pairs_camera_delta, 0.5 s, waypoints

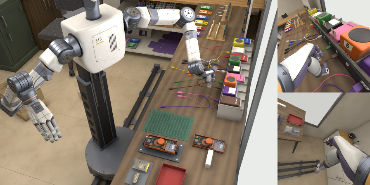R -359 147 1175, 7 75 66, 67 46 -58, 96, tips 15 -12 123, 21 106 124, 4 106 125, -13 107 122, -28 104 102. L 456 -51 1792, 36 79 49, -48 61 -64, 12, tips 17 -27 106, 17 -66 108, 6 -43 74, -10 -40 66, -21 -39 60. Base. Camera 1237, -6 -75 -66

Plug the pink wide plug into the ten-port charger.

R: position x=+0 y=+0 z=+0 rotation rx=+0.0 ry=+0.0 rz=+0.0 | L: position x=-67 y=-21 z=-13 rotation rx=+3.0 ry=+33.3 rz=+30.1 grip=+1 thumb thumb_x=+0 thumb_y=+0 thumb_z=+0 index index_x=+0 index_y=+0 index_z=+0 middle middle_x=+0 middle_y=+0 middle_z=+0 ring ring_x=+0 ring_y=+0 ring_z=+0 little little_x=+0 little_y=+0 little_z=+0 | base forward=+0 left=+0 turn_left=+0.0
